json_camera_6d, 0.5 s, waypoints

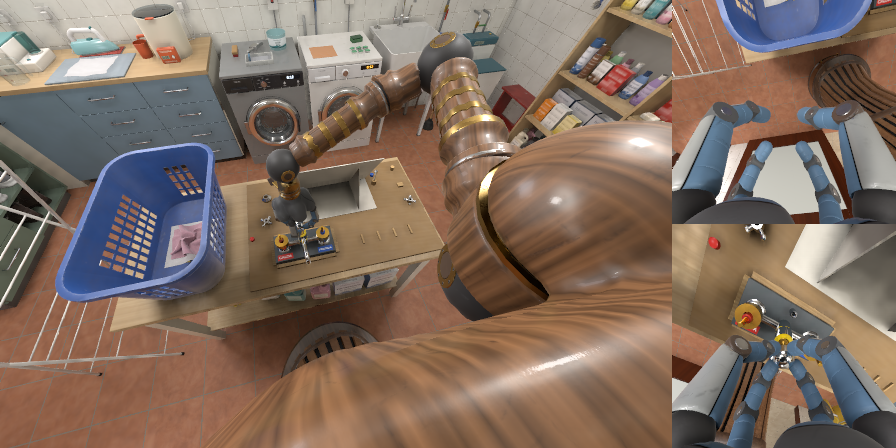R -130 4 795, 0 52 85, 100 3 -2, 24, tips 0 -20 178, 20 0 178, 0 23 179, -24 0 178. L -586 171 308, 0 52 85, 67 -63 39, 60, tips 0 40 178, 40 0 178, 0 -40 179, -40 0 178. Base. Head -28 58. Camera 1661, 0 -52 -85
{"right": {"position": [-0.130, 0.004, 0.795], "rotation": [0.034, -0.852, 0.522, 0.999, 0.028, -0.020], "gripper": 0.024, "thumb": [0.000, -0.020, 0.178], "index": [0.020, 0.000, 0.178], "middle": [0.000, 0.023, 0.179], "ring": [-0.024, 0.000, 0.178]}, "left": {"position": [-0.586, 0.171, 0.308], "rotation": [-0.741, -0.572, 0.352, 0.672, -0.631, 0.388], "gripper": 0.060, "thumb": [0.000, 0.040, 0.178], "index": [0.040, 0.000, 0.178], "middle": [0.000, -0.040, 0.179], "ring": [-0.040, 0.000, 0.178]}, "base": [0.000, 0.000, 0.000], "head": [-0.489, 1.016]}

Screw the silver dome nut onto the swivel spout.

{"right": {"position": [-0.131, 0.011, 0.803], "rotation": [0.037, -0.852, 0.522, 0.999, 0.032, -0.018], "gripper": 0.009, "thumb": [0.000, -0.009, 0.172], "index": [0.006, 0.002, 0.170], "middle": [-0.001, 0.004, 0.169], "ring": [-0.008, 0.000, 0.169]}, "left": {"position": [-0.586, 0.171, 0.309], "rotation": [-0.741, -0.572, 0.352, 0.672, -0.631, 0.387], "gripper": 0.060, "thumb": [0.000, 0.040, 0.178], "index": [0.040, 0.000, 0.179], "middle": [0.000, -0.040, 0.178], "ring": [-0.040, 0.000, 0.179]}, "base": [0.000, 0.000, 0.000], "head": [-0.488, 1.016]}
